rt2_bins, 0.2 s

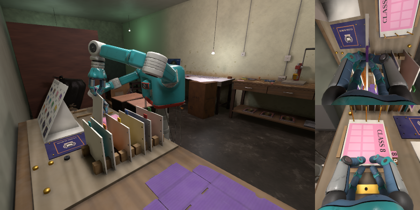R 465 110 54, -28 79 -54, 81 -11 -58, 19, tips 0 -15 122, 15 0 123, 0 17 122, -17 0 122. L 487 346 240, 16 3 -99, -53 -84 -12, 3, tips 0 7 122, 10 0 122, 0 -9 123, -8 0 122. Base. Camera 452 1148 410, -32 -90 -30, -94 34 -1

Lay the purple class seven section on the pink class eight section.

0 131 121 142 136 121 130 202 128 127 128 129 128 128 128 128 129 128 128 128 117 97 128 125 134 118 255 128 128 128 128 128 128 128 128 128 128 128 128 128 128 128
